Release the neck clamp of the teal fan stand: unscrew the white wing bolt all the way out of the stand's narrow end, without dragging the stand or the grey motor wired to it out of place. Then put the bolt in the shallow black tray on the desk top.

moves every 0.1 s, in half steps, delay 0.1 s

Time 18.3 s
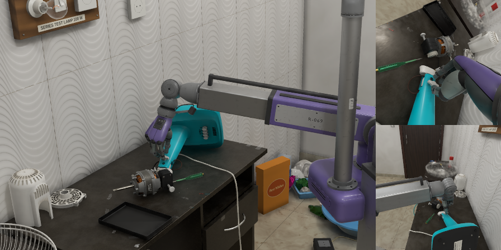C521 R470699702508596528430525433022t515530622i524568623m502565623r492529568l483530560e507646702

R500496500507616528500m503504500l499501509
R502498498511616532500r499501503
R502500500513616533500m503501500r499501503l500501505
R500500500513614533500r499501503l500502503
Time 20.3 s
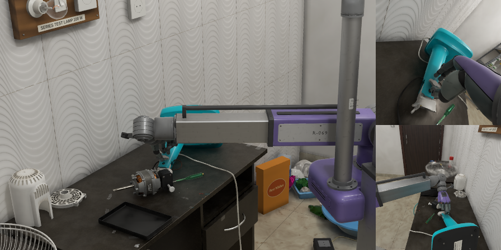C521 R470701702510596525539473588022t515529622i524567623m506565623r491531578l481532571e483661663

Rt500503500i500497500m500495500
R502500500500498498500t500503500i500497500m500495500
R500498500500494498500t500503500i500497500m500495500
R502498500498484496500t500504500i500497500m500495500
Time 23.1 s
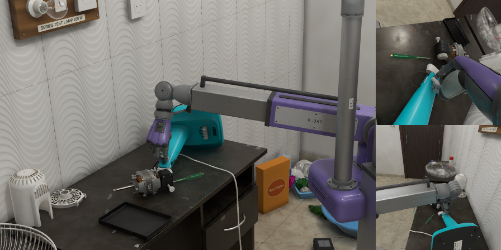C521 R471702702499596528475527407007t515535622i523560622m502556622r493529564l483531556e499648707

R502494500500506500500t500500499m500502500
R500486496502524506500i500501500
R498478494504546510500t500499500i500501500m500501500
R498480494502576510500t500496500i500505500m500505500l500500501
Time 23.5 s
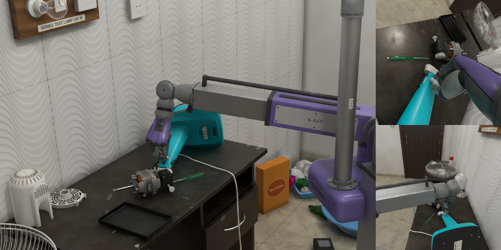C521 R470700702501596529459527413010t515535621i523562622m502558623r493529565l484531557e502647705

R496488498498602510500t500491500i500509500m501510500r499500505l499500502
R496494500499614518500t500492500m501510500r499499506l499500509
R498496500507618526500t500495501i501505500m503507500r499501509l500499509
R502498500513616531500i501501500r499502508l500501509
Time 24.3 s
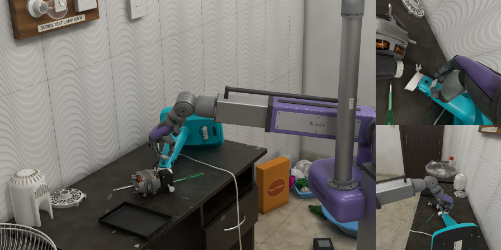C521 R470698702511596524413498549028t515526622i524570623m506569623r491531577l482532569e515652676

R500498500515618533500
R500498500515618531500l501500501
R500498500515616529500
R502498502515616529500
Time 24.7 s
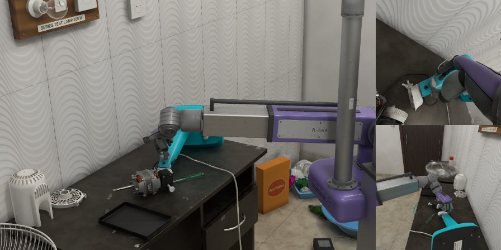C521 R470698701509597524481478596028t515526622i524570623m506569623r491531578l482532569e499656663

R502498502513610527500l500500501
R502498500509570514500
R500498500504530504500
hold
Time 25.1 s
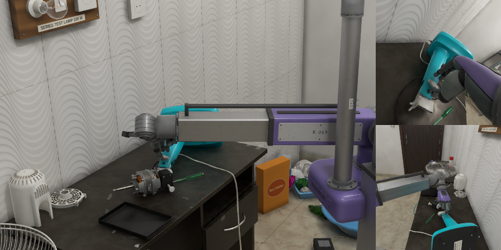C521 R470698701510596526534473590028t515526622i524570623m506569623r491531578l482532570e485658662

hold
hold
hold
R504510504502510502500t500502500i500495499m500499500
R506520506502518504500t500505500i500492499m500496500
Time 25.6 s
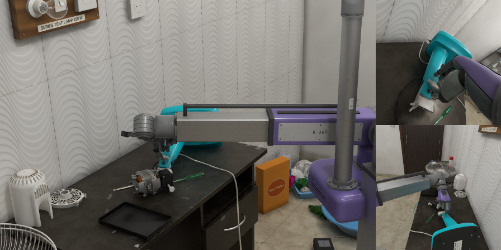C521 R470698702510596526535473590028t515526622i524570623m506569623r491531578l482532570e484659662

R504518506502514504500
R502512504t500505500m500496500
Rt500504500i500497500m500496500
R502500502500498500500t500504500m500496500
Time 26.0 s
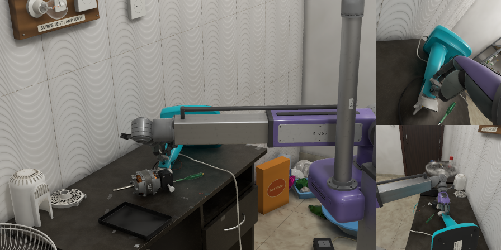C521 R470702703510596526543472586017t515531622i524562622m506565623r491531578l482532570e482662663

R502498500498494498500t500504500i500498500m500496500
R502498500498484496500t500504500i500497499m500495500
R502498500494454488500t500504500i500498500
R502498500491420480500t500499500i499501500m500495500
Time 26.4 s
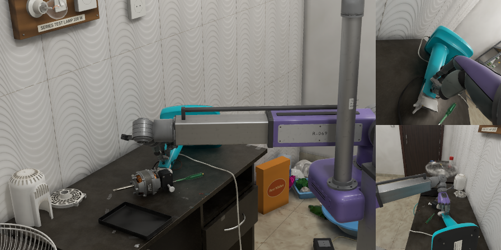C521 R470702703510596526534472590010t515535622i524560622m506559623r491531578l482532570e486662663

R502498500489398474500t500507498i499500500m500498499
R502500500489390472500t502518492i498493498m500493496r500499496l501500498
R502500500489386472500t503529486i498486496m499488493l502499496
R504498500489386472500t503530484i498485495m499486492r500499496
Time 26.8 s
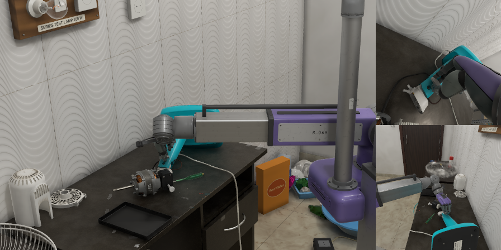C521 R470702703512596525461481590008t516537622i523561622m506558622r491531577l482532569e507659666

R504498500487386471500i498485495m499486493r500499496l502499496
R502498500487388471500t503528486r500499496l501499496
R502498500487384471500i497485495r500499496
R502498500485384471500r500499496l501499496
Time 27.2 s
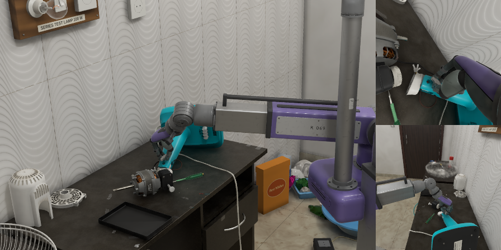C521 R470702702512596526406503533006t515538621i524560622m505558622r491530573l483531563e517654682

R502498500485388471500r500499496l501500496
R502498500485388471500
R502498500485386471500r500499496
R502496500487384473500r500500496l500501498
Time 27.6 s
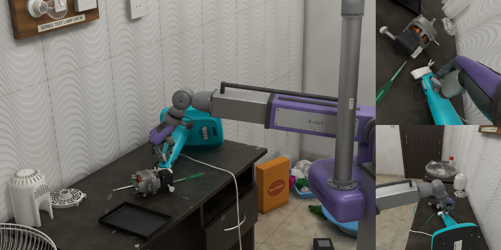C521 R471702702511596527414523454006t515538622i524560622m505558622r492529569l484530559e510649700

R504496498495390482500
R506498498498402492500r500500496
R504498498498436498500
hold
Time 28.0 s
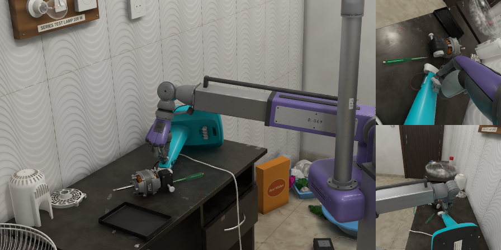C521 R471702703500596529470528409006t515538622i524560622m505558622r492529565l483531557e499648707

hold
R502498498500500500500
hold
Rt501515494i499493498m500493497
R502498498500498500500t501500500i500501500m500501500r500500501
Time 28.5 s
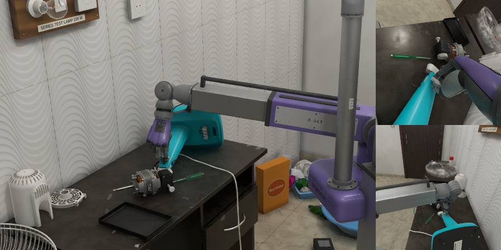C521 R471702703499596528474527407007t515537622i524560622m505558622r492528565l483531556e499648707

Rt500499500r500500501
R500498500500500500500i500501500r500500499
R500490498502514504500t500500499i500501500m500501500r500500499
R500480494504534510500i500501500
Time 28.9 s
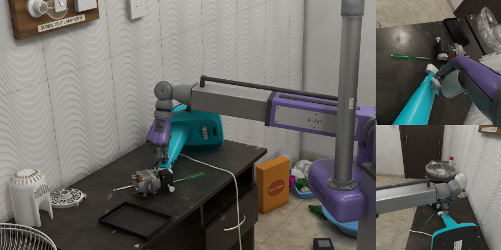C521 R471702702499596529471527408011t515534622i524561622m505560623r492528566l483531557e500648707

R498476494502562512500t500496499i500505500m500505500r500500501
R496484498498592508500t500490500i500510501m500508500r500500503l499500502
R496492500498612512500t500491500m501508500l499500509
R498496500503616522500i500505500r499502508l499500506
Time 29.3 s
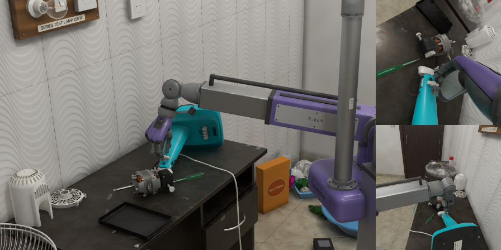C521 R470699702510596526423524441026t515527622i524570623m505567623r492528568l483531559e508646700

R500498500511616530500t500499500r499502508l500501509
R502498500513614533500i500499500l500501506
R502498498515616533500i500498500r500502504l500501506
R500498498515616533500r500501502l500501502
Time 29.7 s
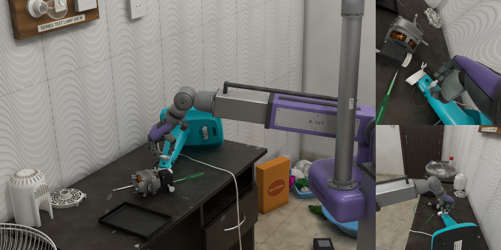C521 R470698701512596524402507520028t515526622i524570623m506569623r491531577l482532568e517650683

R500498500515616533500l500501502
R500498500515618533500l500501502
R500498502515616531500
R500498502517616531500l500500501
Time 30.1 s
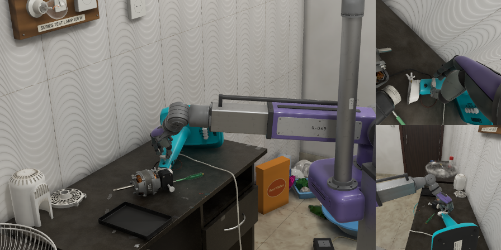C521 R470698701510597524451484586028t515526622i524569623m506569623r491531578l482533570e507655666

R502498502515618529500l500500501
R502498500513616529500
R500496500511592520500
R500498500508548510500
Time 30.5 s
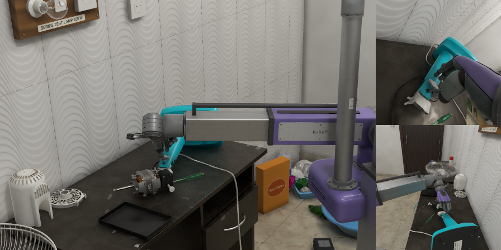C521 R470698701509596525528473592028t515526622i524569623m506569623r491531578l482532570e487658662

hold
R502498502500502498500
hold
R502498500
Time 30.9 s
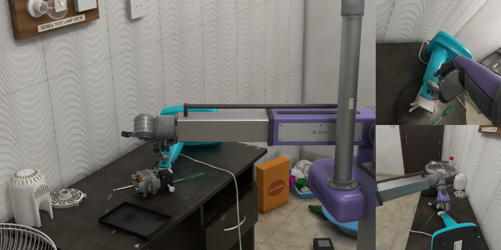C521 R470698702510596526534472590028t515526622i524569623m506569623r491531578l482532570e484658662

hold
hold
R504508504t500503500i500498500m500497500
R506518506t500504500i500496500m500495500
R506518504
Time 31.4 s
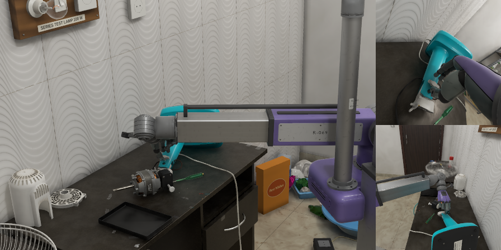C521 R470700702510596526534472590024t515528622i524567623m506567623r491531578l482532570e485660662

R504512504t500504500i500496500m500495500
R502506502i500496500m500495500
R500502502498498500500t500503500i500496500m500495500
R500498500498494500500t500503500i500496499m500495500
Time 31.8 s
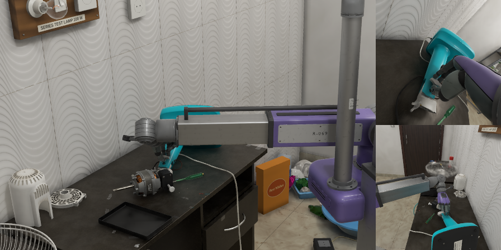C521 R470702702510596525534472590015t515532622i524562623m506560623r491531578l482532570e485662663

R502496500498486498500t500504500i500496499m500495500
R502498500496458490500i500497499m500500499
R502498500493430482500t500504501i500504501m500501500
R502498500491406476500t500505498i499501500m500496498
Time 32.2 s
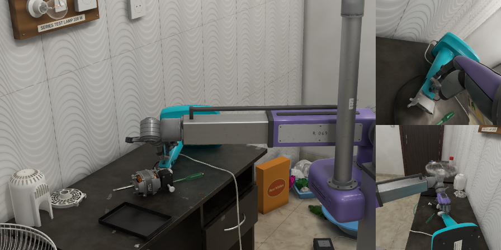C521 R470702702510596525505474596011t516534622i524561622m506560623r491531578l482532570e493661662

R502498500489392472500t501516493i498494498m499489496r500499496l501499498
R504498500489388472500t503526486i497484495m499484492l502499496
R504498500489388472500t503527486i497484495m499484492r500499496
R504498500487386471500m499484492r500499496l502500496
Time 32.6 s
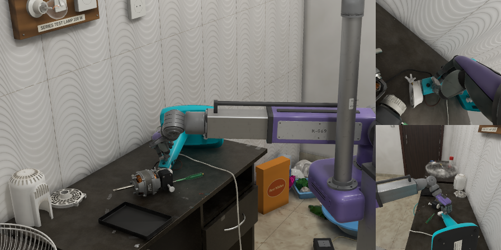C521 R471702702512596526431489572007t517537621i523561622m508557622r491530575l483531567e512657670

R502498500487386471500r500499496l502500496
R502498500487386473500t501527486r500499496
R502498500485386473500r500499496l501499496
R502498500485386471500
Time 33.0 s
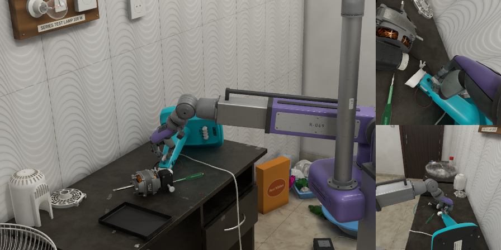C521 R471702702511596526401512499007t517536621i522560622m509557622r492529571l484531562e517652688

R502498500487386471500i499487496r500499496l500499496
R504498500487386473500m496484492r500499496
R504496500489384476500
R504496500495394484500t501527486r500500496l500501499
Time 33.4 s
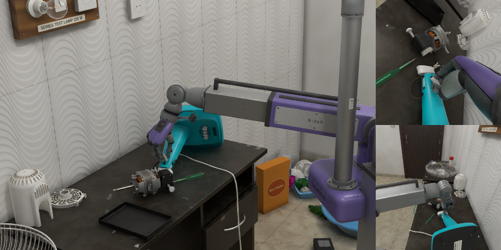C521 R471702702508596527436526427007t517537621i524560622m508557623r492528568l483530558e506649704

R504498500498408492500
R504498500500444498500
hold
Rr500500497
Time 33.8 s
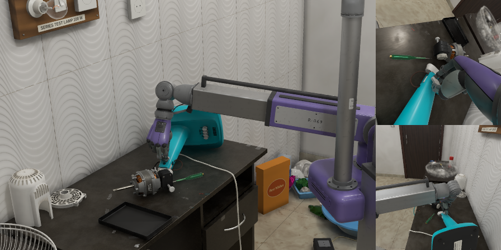C521 R471702702498596528474527407007t516537621i524560622m508557623r492528566l483531557e500648707

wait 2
Rt500514494i499493498m498491496r500500499
R502498500500498500500t499500500i499500500m499500500r500500501
Rt500499500i500501500m500501500
R500494500500504500500
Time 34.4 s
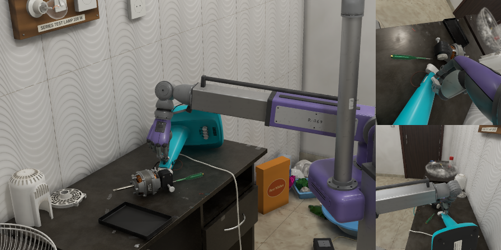C521 R471702702499596528475527407010t516535622i523562623m507559623r492528566l483531557e499648707

R500486498502524506500t500500499i500501500m501501500
R498478494504548510500t500499500i500501500
R498478494502578510500t500495500i500505500m501505499
R496486498498602510500t499491500i500509500m500510499r500500503l499501504
